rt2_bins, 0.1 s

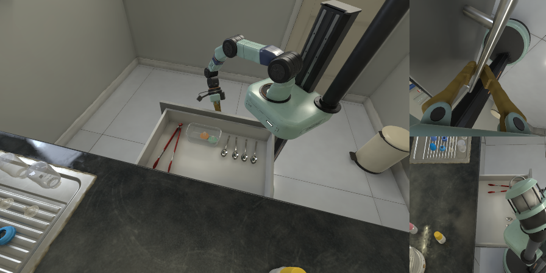R 146 -197 34, 7 58 -81, -62 -61 -49, 8. Camera 596 352 730, -35 -53 -77, -86 51 4

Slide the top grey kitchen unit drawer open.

0 128 128 128 128 128 128 189
